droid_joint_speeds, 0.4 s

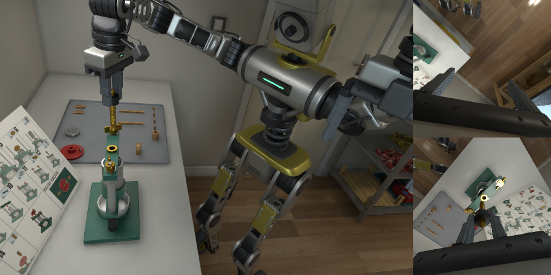R joints 112 23 -93 61 -74 105 -78, 535 -156 403, -1 0 -100, 88 47 -1, 29. L joints -22 140 40 72 132 -108 17, 415 343 535, 0 0 -100, 0 100 0, 110. Torso joints 454. Base. Camera 813 385 739, -62 -53 -57, -72 67 17

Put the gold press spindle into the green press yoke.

[-0.15, 0.03, -0.03, 0.12, -0.07, -0.17, 0.01, 0.79, 0.00, 0.00, 0.00, 0.00, 0.00, 0.00, 0.00, 0.00, 0.000, 0.000, 0.000, 0.000]
